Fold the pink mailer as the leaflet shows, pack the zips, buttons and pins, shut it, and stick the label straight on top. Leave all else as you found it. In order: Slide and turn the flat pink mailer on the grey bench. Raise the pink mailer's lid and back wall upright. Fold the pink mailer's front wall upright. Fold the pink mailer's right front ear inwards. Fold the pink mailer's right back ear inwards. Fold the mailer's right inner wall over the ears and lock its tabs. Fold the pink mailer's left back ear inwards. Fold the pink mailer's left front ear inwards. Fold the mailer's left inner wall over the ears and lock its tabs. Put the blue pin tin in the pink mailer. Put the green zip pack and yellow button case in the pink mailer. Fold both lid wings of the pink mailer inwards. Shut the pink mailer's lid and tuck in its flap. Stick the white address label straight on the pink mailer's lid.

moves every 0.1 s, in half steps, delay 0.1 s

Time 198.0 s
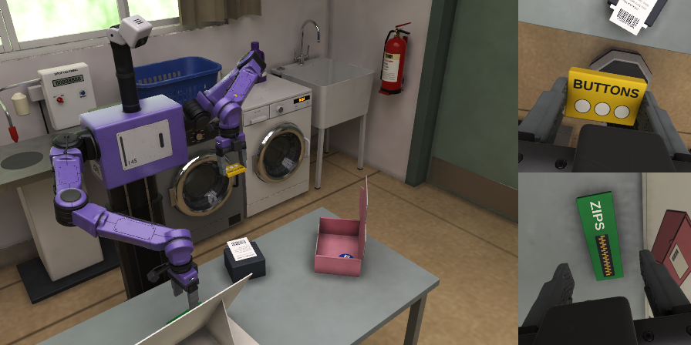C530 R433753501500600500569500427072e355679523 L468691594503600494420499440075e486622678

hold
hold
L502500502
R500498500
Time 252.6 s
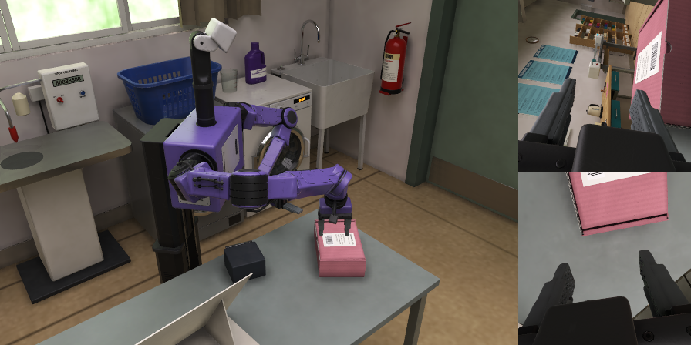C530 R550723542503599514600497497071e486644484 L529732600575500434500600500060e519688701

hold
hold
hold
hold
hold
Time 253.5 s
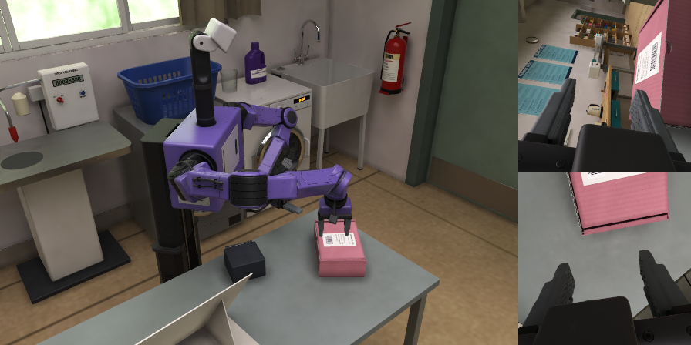C530 R550723542503599514600497497071e486644484 L529732600575500434500600500060e519688701

hold
hold
hold
hold
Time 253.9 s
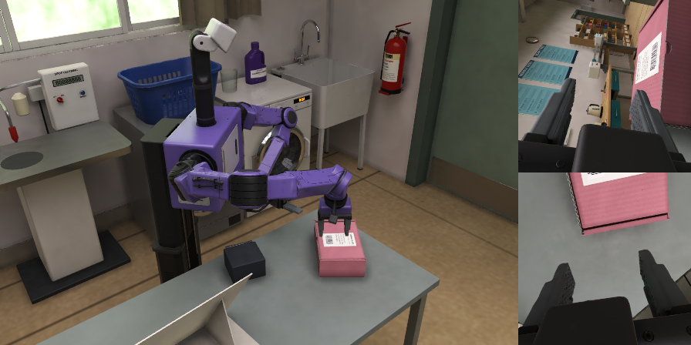C530 R550723542503599514600497497071e486644484 L529732600575500434500600500060e519688701

done
